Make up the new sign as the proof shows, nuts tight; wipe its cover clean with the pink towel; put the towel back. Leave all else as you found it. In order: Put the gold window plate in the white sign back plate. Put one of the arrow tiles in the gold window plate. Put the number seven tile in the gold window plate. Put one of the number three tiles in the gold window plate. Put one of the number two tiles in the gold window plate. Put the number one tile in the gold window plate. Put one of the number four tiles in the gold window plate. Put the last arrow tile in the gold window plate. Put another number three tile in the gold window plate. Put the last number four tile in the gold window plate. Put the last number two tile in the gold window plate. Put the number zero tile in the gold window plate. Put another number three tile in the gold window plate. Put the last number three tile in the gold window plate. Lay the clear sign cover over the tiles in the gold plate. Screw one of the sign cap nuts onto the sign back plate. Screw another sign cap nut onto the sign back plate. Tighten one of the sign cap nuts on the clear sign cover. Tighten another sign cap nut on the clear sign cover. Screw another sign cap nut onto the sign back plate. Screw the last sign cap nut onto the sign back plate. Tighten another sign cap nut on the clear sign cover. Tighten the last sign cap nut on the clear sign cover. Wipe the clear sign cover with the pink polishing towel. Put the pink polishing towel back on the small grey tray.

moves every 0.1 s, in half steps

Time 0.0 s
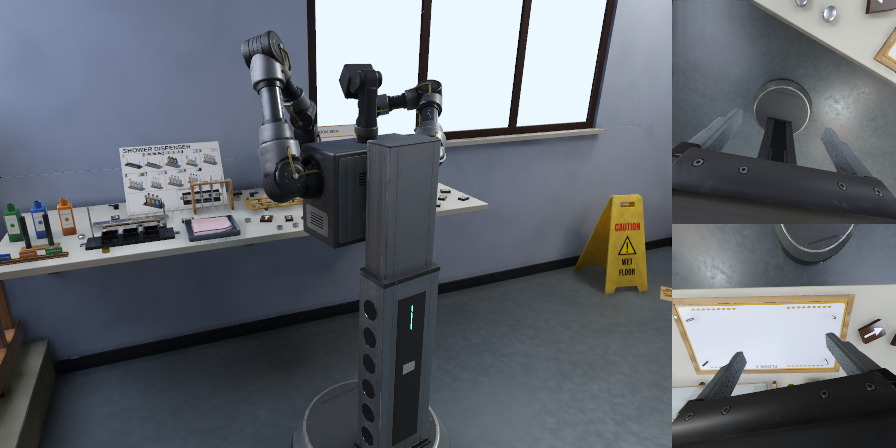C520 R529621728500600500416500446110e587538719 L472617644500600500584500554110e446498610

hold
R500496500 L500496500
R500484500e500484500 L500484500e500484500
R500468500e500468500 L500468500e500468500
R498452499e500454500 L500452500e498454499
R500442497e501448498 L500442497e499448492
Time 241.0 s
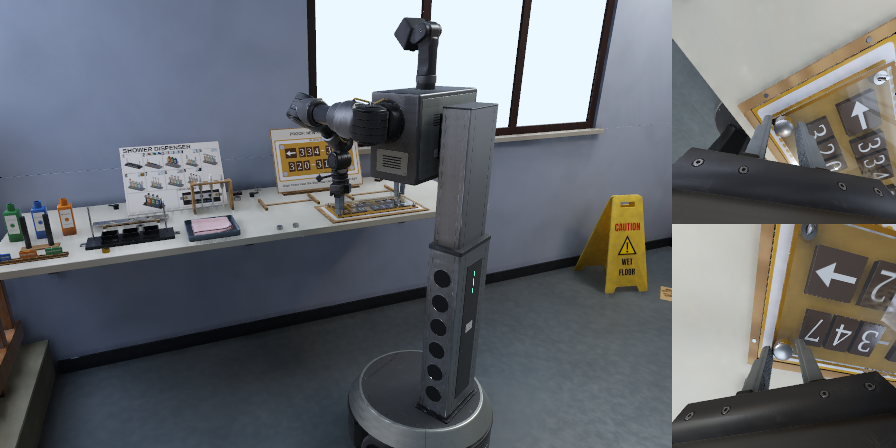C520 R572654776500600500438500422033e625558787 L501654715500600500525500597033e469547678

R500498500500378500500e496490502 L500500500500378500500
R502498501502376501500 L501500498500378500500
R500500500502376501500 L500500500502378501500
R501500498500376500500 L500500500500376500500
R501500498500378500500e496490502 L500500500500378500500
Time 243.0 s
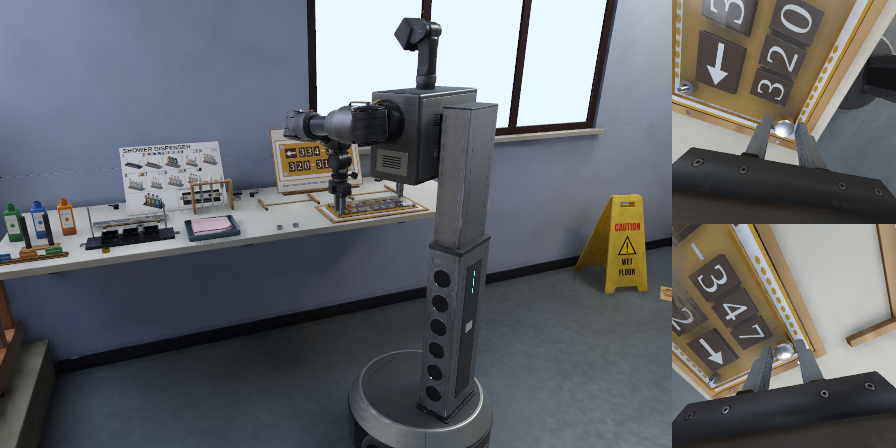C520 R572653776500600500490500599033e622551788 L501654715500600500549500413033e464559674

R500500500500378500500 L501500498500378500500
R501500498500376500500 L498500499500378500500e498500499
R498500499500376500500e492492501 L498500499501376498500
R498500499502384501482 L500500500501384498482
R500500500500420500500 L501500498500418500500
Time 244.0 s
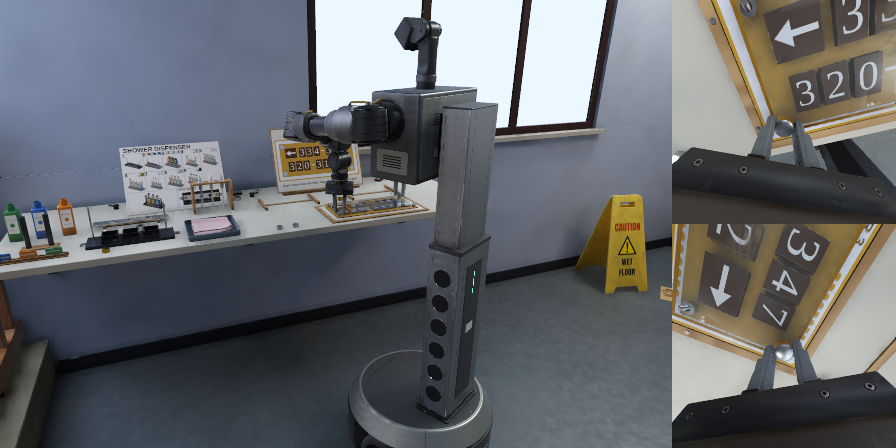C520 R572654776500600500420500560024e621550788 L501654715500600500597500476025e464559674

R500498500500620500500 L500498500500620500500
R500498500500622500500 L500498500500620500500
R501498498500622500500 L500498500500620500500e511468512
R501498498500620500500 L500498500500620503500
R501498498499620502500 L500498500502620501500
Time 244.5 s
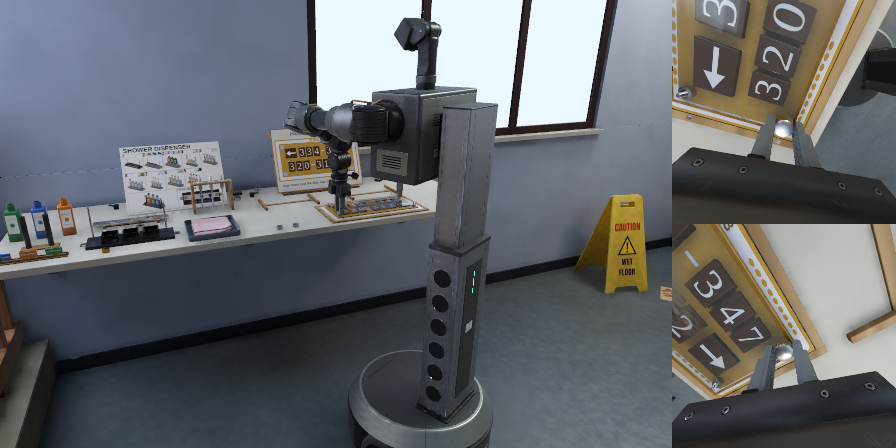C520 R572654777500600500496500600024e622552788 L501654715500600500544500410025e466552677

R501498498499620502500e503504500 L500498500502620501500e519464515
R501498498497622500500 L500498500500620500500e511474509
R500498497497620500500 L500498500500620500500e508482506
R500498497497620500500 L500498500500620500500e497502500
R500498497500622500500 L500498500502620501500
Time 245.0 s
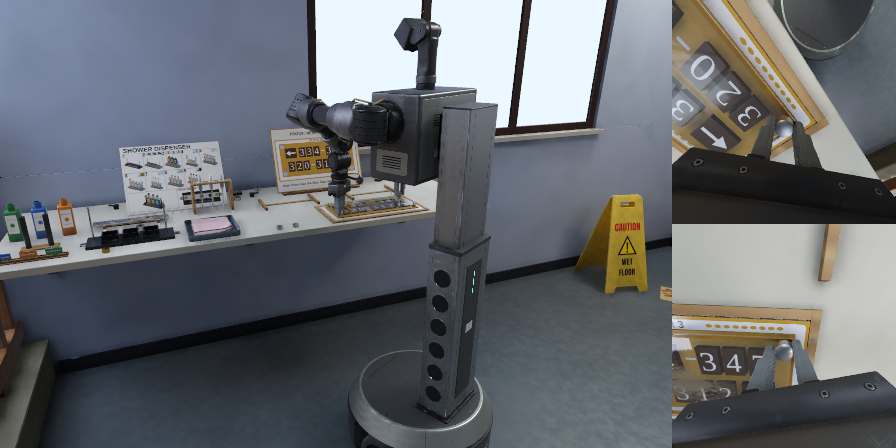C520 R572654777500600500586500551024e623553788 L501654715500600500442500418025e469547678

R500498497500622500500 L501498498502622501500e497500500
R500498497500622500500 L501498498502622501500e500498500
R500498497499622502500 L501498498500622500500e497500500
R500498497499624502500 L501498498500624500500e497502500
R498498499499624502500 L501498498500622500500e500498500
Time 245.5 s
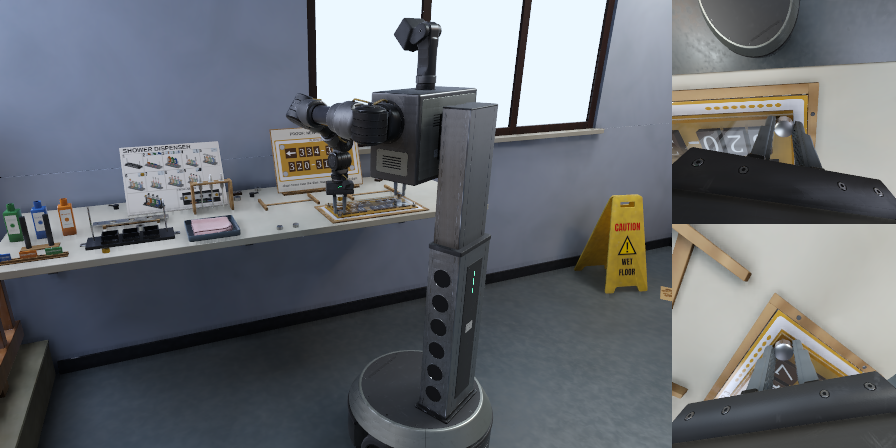C520 R572654776500600500590500457025e624555787 L501654715500600500400500502024e469547678

R500498500500624500500 L501498498500622500500e498500499
R500498500500622500500 L501498498500622500500e502494501
R500500500500616500500 L501500498500616500500e498504499
R500500500500582500500e501504498 L503500500500580500500
R500500500500540500500 L501500498500538500500
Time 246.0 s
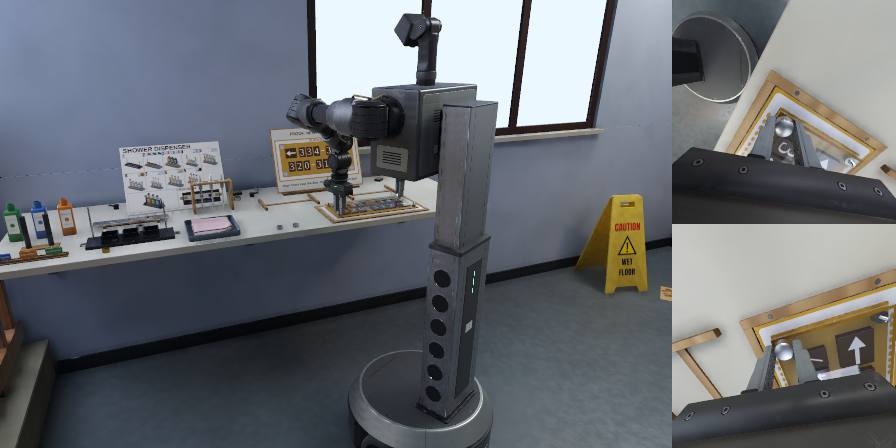C520 R572654776500600500522500403025e624555787 L501654715500600501439499579024e469547678

hold
hold
hold
R500500500498544499500 L501500498500546500500
R500500500498582499500 L501500498499582502500e503496502
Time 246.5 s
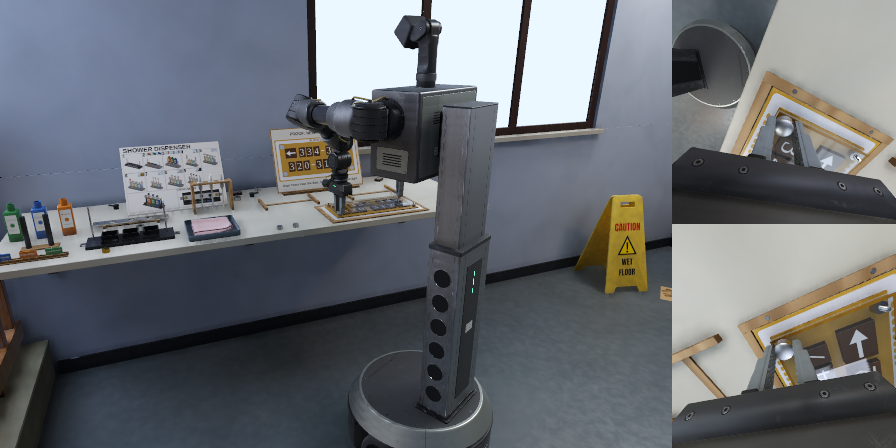C520 R572654776500600500512500401025e624556787 L501654715500600501447499585024e469547678

R500500500500574500500e503504500 L501500498499576502500
R501500498500536500500
hold
hold
hold
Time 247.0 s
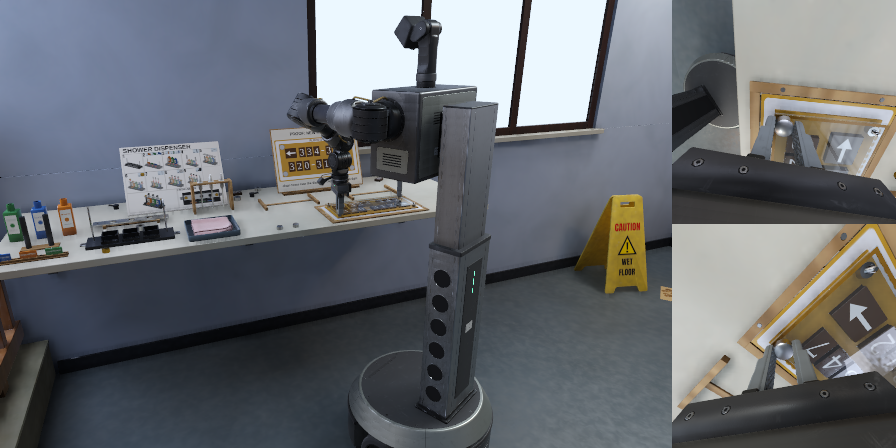C520 R572654777500600500480500402024e624557787 L501654715499600500477500597025e470546679

R501498498500544500500
R501498498500584500500
R501500498500612500500
R498500499499608502518e503502500 L500500497500502500518
R500500497499574502500
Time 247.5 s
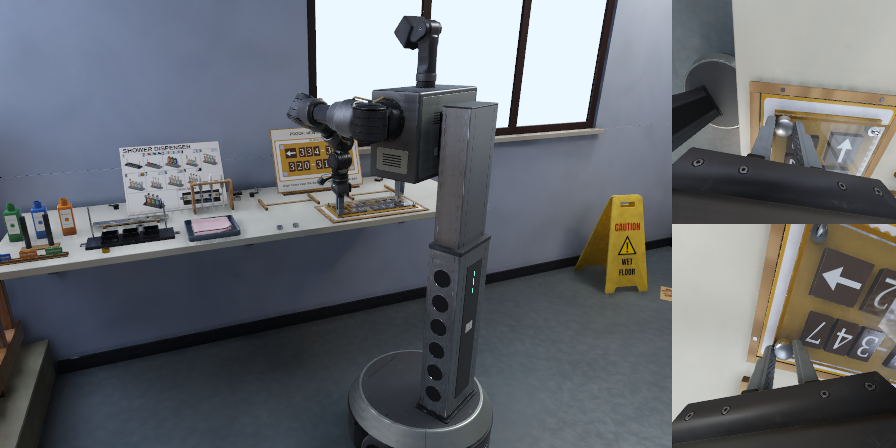C520 R572654777500600500429500430025e625558787 L501654715499600500477500597025e469546679

R500498497500536500500
L500498500
hold
hold
hold
R500494500 L498494499
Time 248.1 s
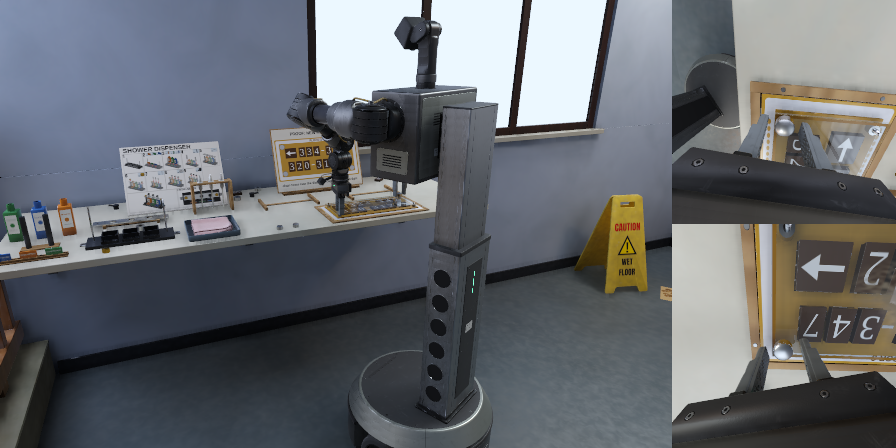C520 R572653776500600500419500442043e625558787 L501654715499600500478500597043e469546679

R500482500 L497486498501496498503
R500458500500496500500 L489474494501484498500
R500436500500490500500 L479468488500468500500
R498418499500486500500e509446502 L462468480500446500500
R498414499500484500500 L446472472500424500500
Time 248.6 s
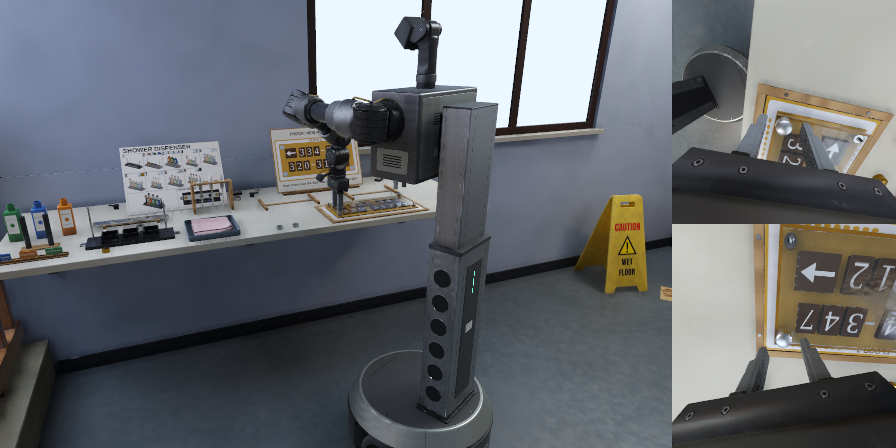C520 R572643777500600500422500437043e627552787 L498648713500600500460499592046e465543675

R500430500500488500500 L434478468500408500500
R501454498498490499500 L428484463498398499500
R500476500 L426486464500394500500
L426488464500392500500
L426490464500392500500
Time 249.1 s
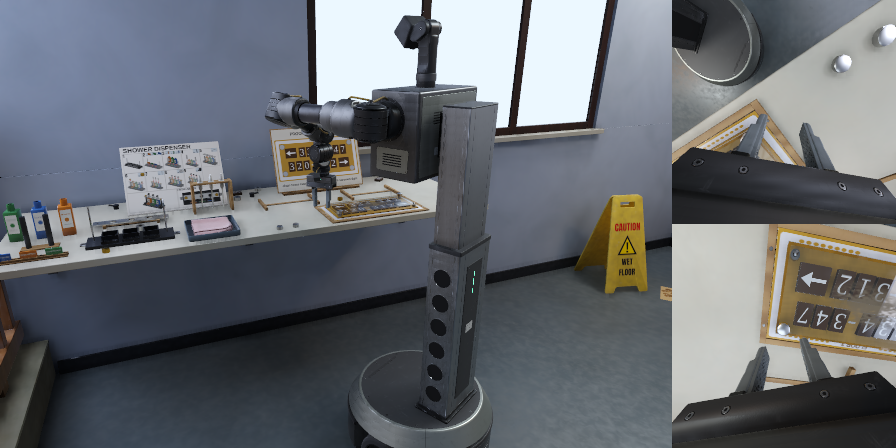C520 R572632776500600500427500432043e628546787 L481644705500600500406500533046e450544662

L426492461500392500500
L425494463500392500500
L426498464500392500500
Re493466499 L425500463500392500500
L425502463500392500500
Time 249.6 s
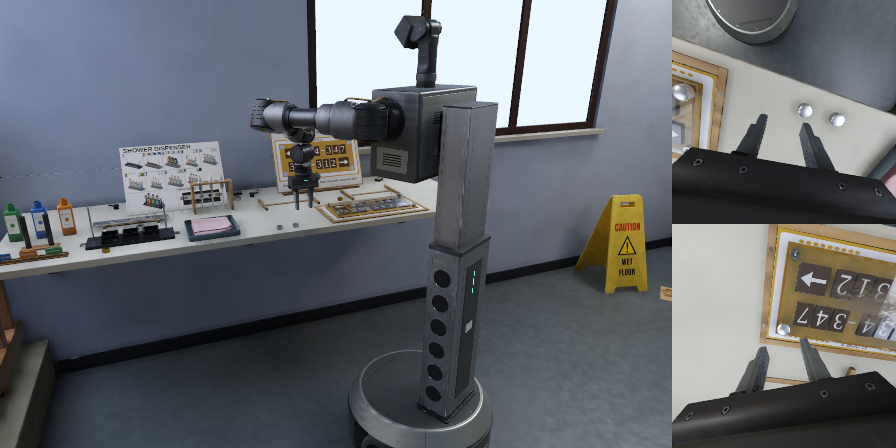C520 R572632776500600499427500432043e628544787 L466643697500600500410500455046e439548647

L426502461500394500500
L428506463500396500500
L432510466500400500500e477512448
L438514471500410500500
L452520477500430500500
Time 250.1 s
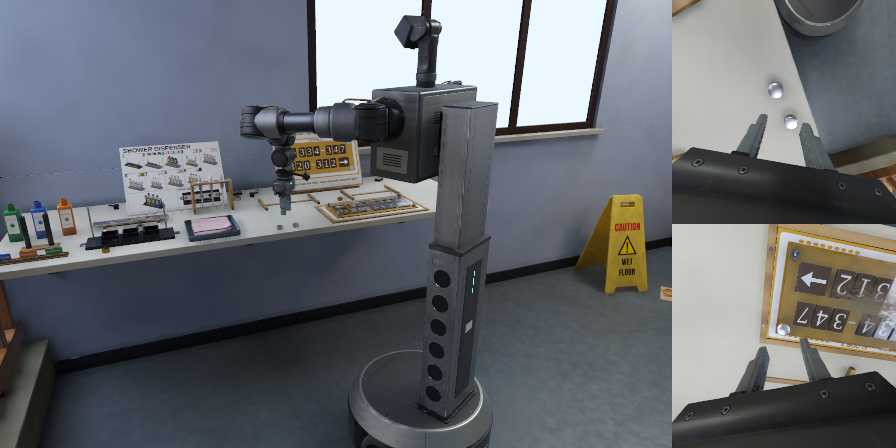C520 R572632776500600500427500432043e627541787 L447645688500600500482500402046e433551634

L465524483500452500500
L482524491500474500500
L495518496500490500500
L500510500
hold
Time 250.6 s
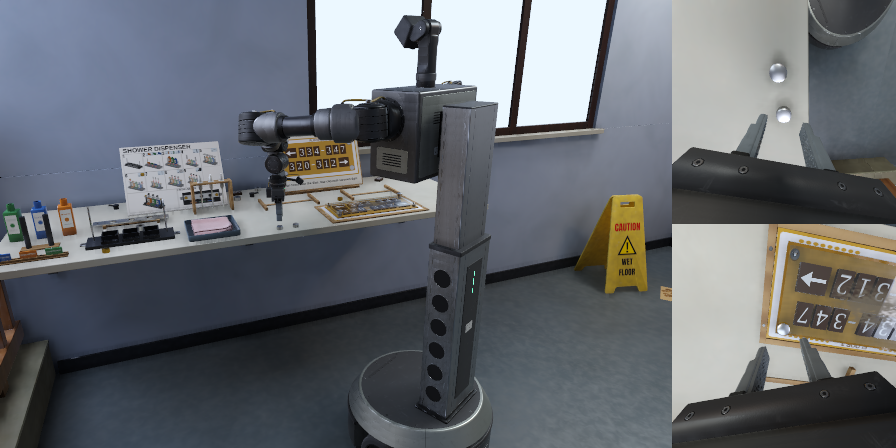C520 R572632776500600500427500432043e627541787 L443649686500600500505500400046e432555631

hold
hold
L500504500
L500512500
L498524499
L498534499499498502500
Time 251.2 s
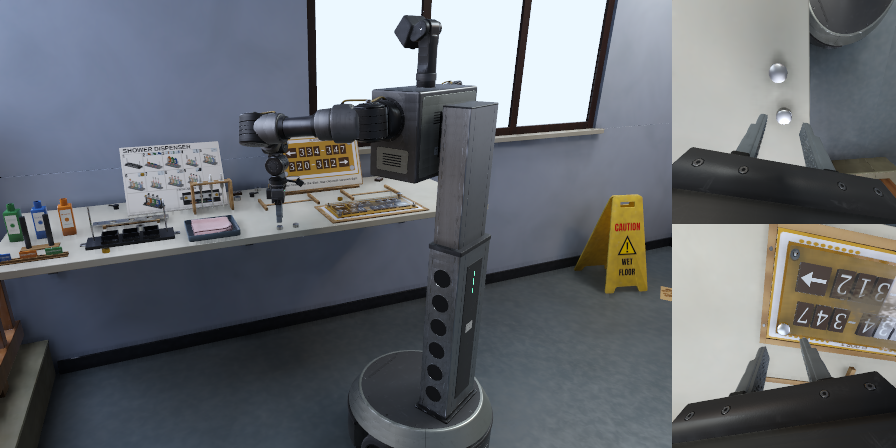C520 R572632776500600500427500432043e627541787 L443651686500600500504500400046e432556632

L498540499
L500538500
L500530497
L500518500
hold
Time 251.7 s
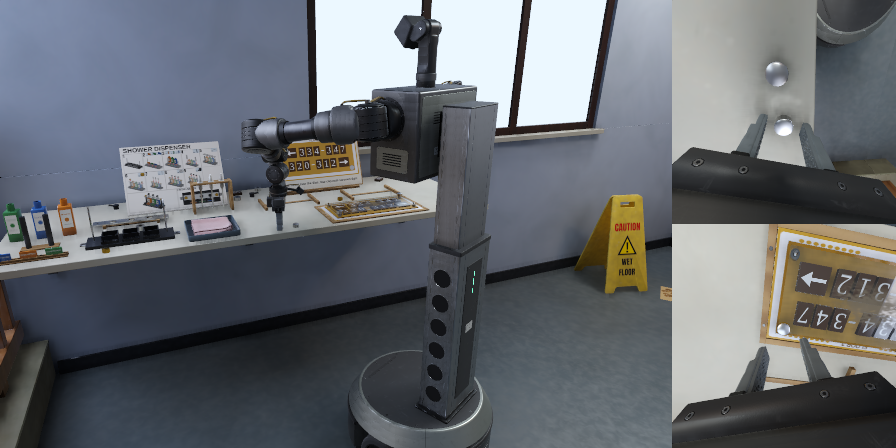C520 R572632777500600499427500432043e627541787 L442659685500600500505500400046e433562633

L500502500
hold
L500500500500500500469
hold
hold
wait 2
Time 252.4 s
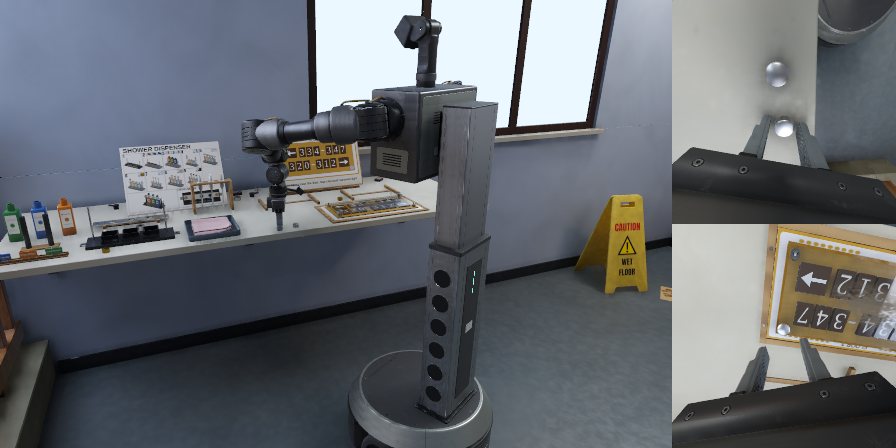C520 R572632777500600500427500432043e627541787 L442659686500600500505500400029e433562633

hold
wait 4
L501494498
L501484498
L500468500
L500452500
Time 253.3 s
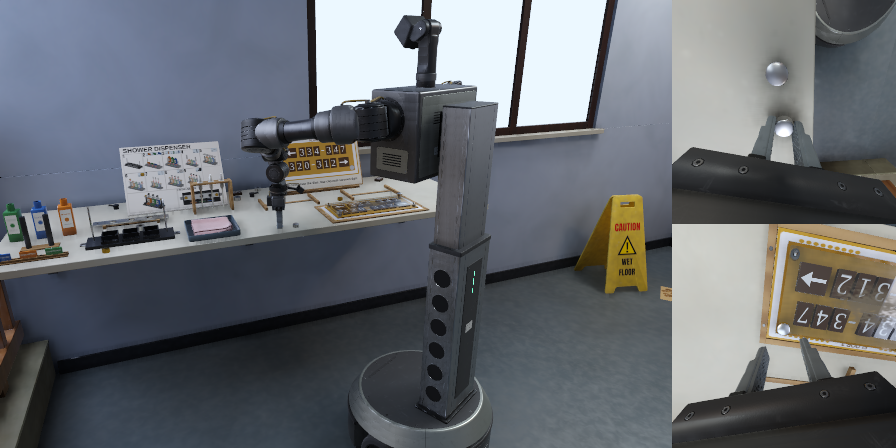C520 R572632777500600499427500432043e627541787 L442657685500600500505500400024e433560633

L500430500
L500414500500502500500
L500408500
L501414498
L501434498e502406504
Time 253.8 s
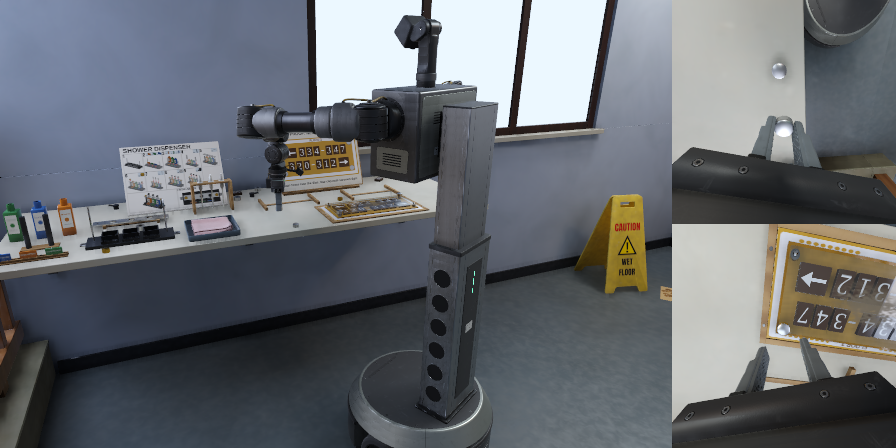C520 R572632776500600499427500432043e627541787 L442638686499600500504500400024e431549630

L500458500
L498478499
hold
hold
hold
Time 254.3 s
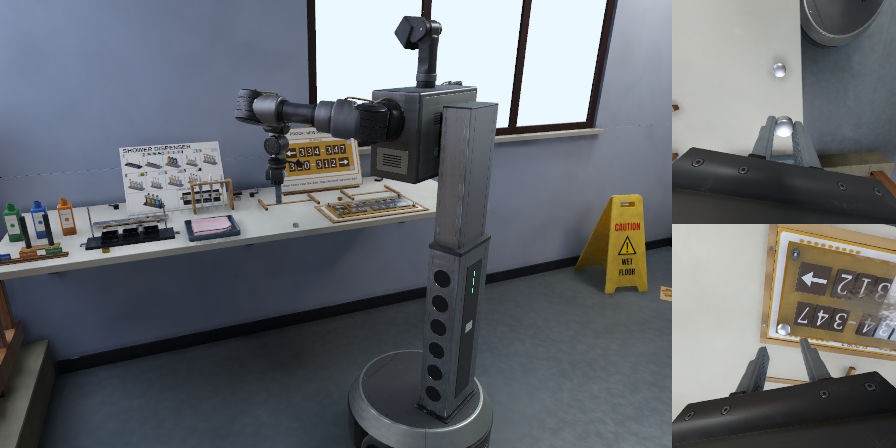C520 R572632777500600499427500432043e627542787 L442632685499600500504500400024e432539631

hold
B500500504
B500500516
B500500534
R495498496 L498500496 B500500552
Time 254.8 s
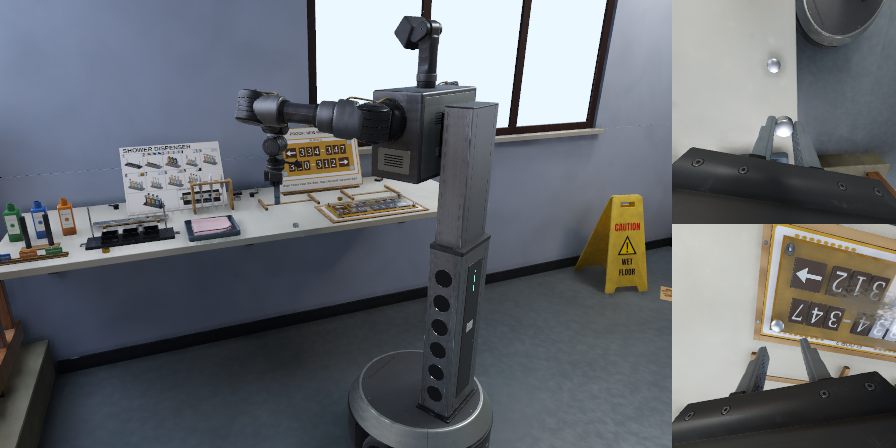C520 R566633777500600499430499429043e620542789 L441632680499600499508500400024e432539625

R494498495 L495502493 B500500563
B500500567
R498500499 L500500497 B500500566
B500500559
B500500548
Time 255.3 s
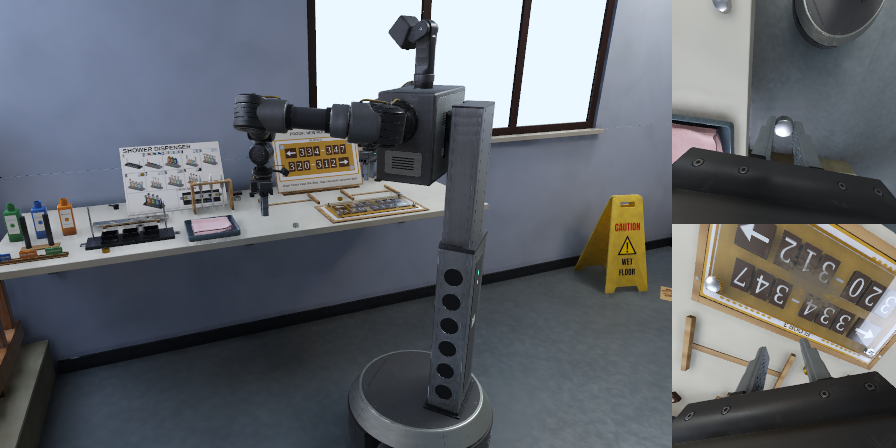C520 R533632769500600500447500415043e584542795 L433633647500600500531500405024e438539591

B500500531
R503500502 L500498503 B500500514
R505500504 L501498506
R505500504
hold
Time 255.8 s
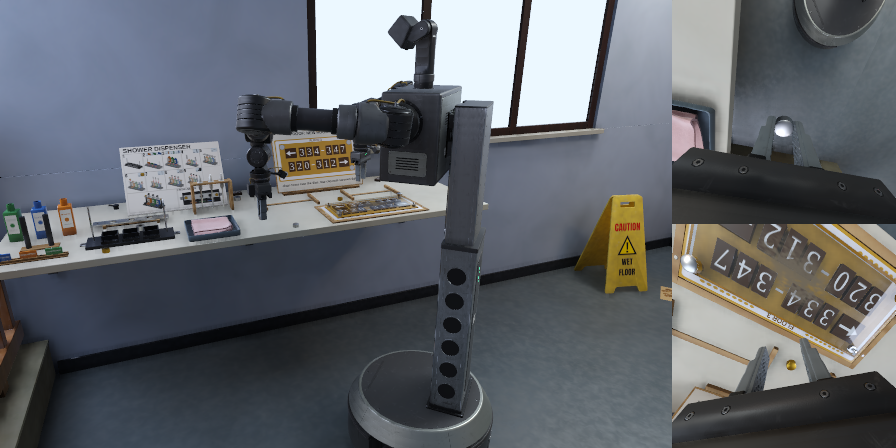C520 R526632767500600500452500412043e575542795 L433632639500600500536500407024e441539584

hold
hold
R490498487500492500500
R479500475500480500500
R456498452500462500500
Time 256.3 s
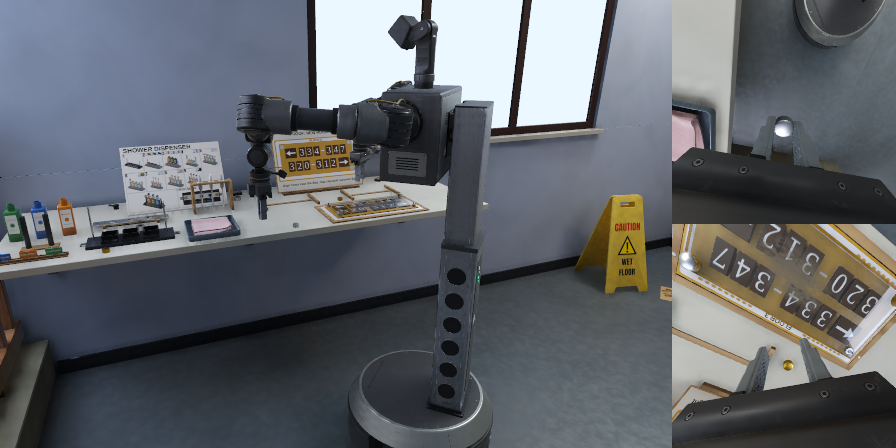C520 R525632765500600500457500410043e573542794 L433632639499600500536500407024e440539584

R435498430500444500500e399488476
R413496407500426500500e367472458
R404500395500416500500e353474441
R400502392500412500500e354482429
R399504389500410500500e362492423
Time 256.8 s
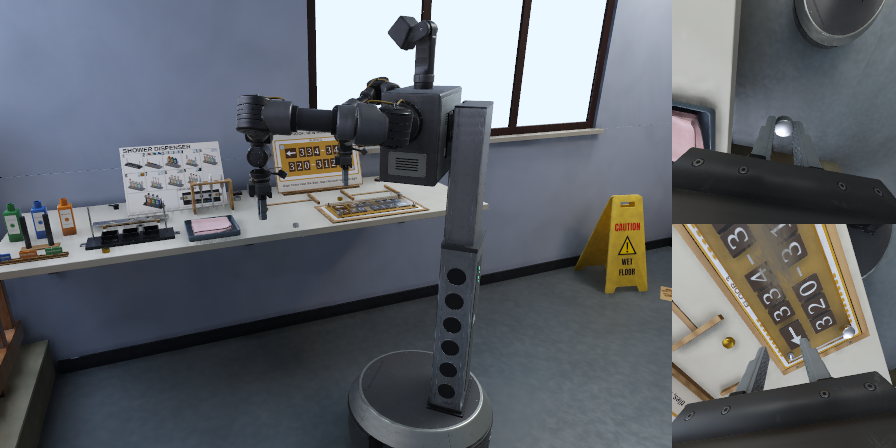C520 R506632745501600500514500401043e543537784 L433632639500600500536500407024e440539584

R399510389499410502500e371502412
R401514390499412502500e380506404
R400520392499414502500e389510398
R398522390499412502500e397510389
R401528390500412503500
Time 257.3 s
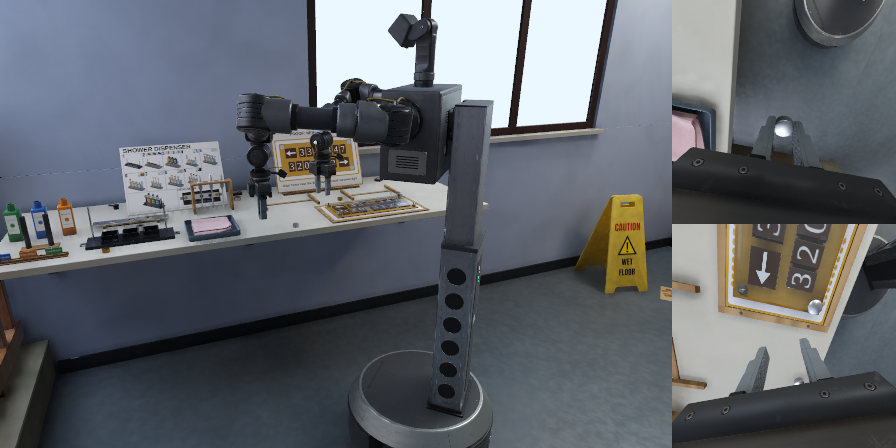C520 R482636719501600500576499435043e515538761 L433632639500600500536500407024e440538585

R401532393500414503500
R406534399502418501500
R414538408500424500500
R433540426499438502500
R452540448499456502500
